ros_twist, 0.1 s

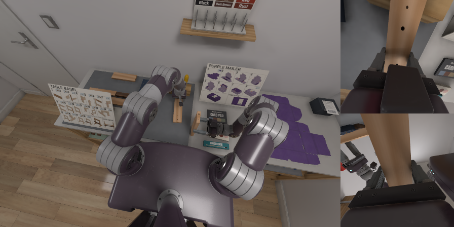R 337 -91 185, 1 100 0, -100 1 0, 70. L 560 39 98, 19 0 -98, 8 -100 2, 60. Base. Head 10 62. Camera 8 9 918, 46 8 -88, 17 -99 0

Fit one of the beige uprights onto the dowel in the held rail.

right_twist: {linear: {x: 0.000, y: 0.000, z: 0.000}, angular: {x: 0.00, y: 0.00, z: 0.00}}
right_gripper: {position: 0.060}
left_twist: {linear: {x: -0.108, y: -0.018, z: 0.000}, angular: {x: 0.00, y: 0.00, z: 0.00}}
left_gripper: {position: 0.050}
cmd_vel: {linear: {x: 0.000, y: 0.000}, angular: {z: 0.00}}
head: {pan: 0.00, tilt: 0.00}
